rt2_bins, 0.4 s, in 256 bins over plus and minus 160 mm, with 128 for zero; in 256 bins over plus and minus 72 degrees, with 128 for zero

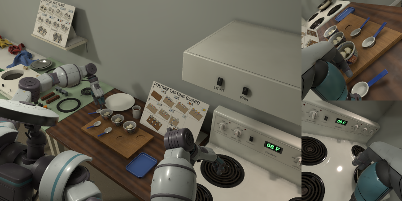R 340 -639 327, -1 0 -100, 63 -78 0, 119, tips 21 -14 152, 30 130 154, 6 130 155. L 855 221 64, 0 0 -100, 43 90 0, 27, tips 21 -25 153, 22 -91 154, 8 -54 93. Camera -456 -780 1248, 74 34 -58, 41 -91 -1

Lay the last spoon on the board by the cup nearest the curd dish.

0 128 128 128 128 128 128 0 128 128 128 128 128 128 128 128 128 128 128 119 128 128 128 190 128 130 128 127 126 128 128 128 128
